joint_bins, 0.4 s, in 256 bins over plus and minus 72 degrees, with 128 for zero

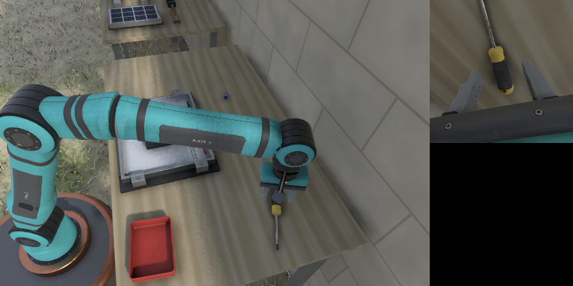R joints 40 20 77 0 80 -86, 680 -519 69, 4 -2 -100, -72 69 -4, 58. Camera 293 -721 734, 41 52 -75, 80 -60 3

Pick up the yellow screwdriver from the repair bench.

128 129 126 128 129 128 135
